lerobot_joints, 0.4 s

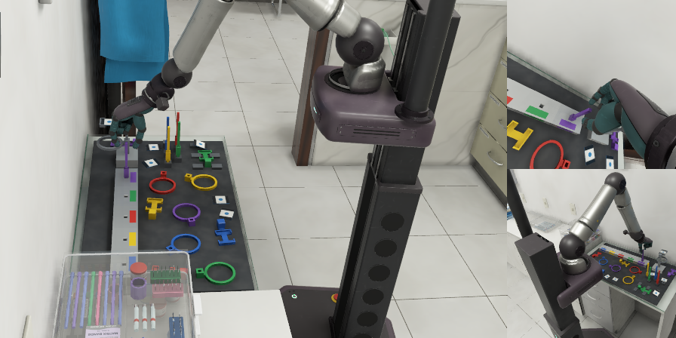R joints 0 57 -4 99 -20 -18 18, 622 -5 939, 6 0 -100, 100 5 6, 18, tips 15 24 125, 15 70 126, 7 44 74, -10 40 66, -22 39 59. Torso joints 853. Base. Camera 403 1453 1812, -7 -84 -54, -100 2 9
{"j1.pos": 0.1, "j2.pos": 56.9, "j3.pos": -4.3, "j4.pos": 99.2, "j5.pos": -20.4, "j6.pos": -17.6, "j7.pos": 18.0, "grip.pos": 19, "thumb_x.pos": 14.6, "thumb_y.pos": 23.6, "thumb_z.pos": 124.7, "index_x.pos": 15.2, "index_y.pos": 69.8, "index_z.pos": 125.6, "middle_x.pos": 6.6, "middle_y.pos": 44.0, "middle_z.pos": 73.6, "ring_x.pos": -10.2, "ring_y.pos": 40.1, "ring_z.pos": 66.0, "little_x.pos": -21.8, "little_y.pos": 38.9, "little_z.pos": 59.4, "t1.pos": 853.1, "forward.pos": 0.0, "left.pos": 0.0, "turn_left.pos": 0.0}

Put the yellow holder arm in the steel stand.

{"j1.pos": 21.3, "j2.pos": 51.0, "j3.pos": 10.4, "j4.pos": 105.6, "j5.pos": -39.0, "j6.pos": -15.7, "j7.pos": 23.1, "grip.pos": 19, "thumb_x.pos": 14.7, "thumb_y.pos": 23.7, "thumb_z.pos": 124.7, "index_x.pos": 14.8, "index_y.pos": 70.3, "index_z.pos": 125.4, "middle_x.pos": 6.6, "middle_y.pos": 44.1, "middle_z.pos": 73.1, "ring_x.pos": -10.2, "ring_y.pos": 40.0, "ring_z.pos": 66.0, "little_x.pos": -21.5, "little_y.pos": 38.9, "little_z.pos": 59.3, "t1.pos": 853.0, "forward.pos": -0.1, "left.pos": 0.0, "turn_left.pos": 0.0}
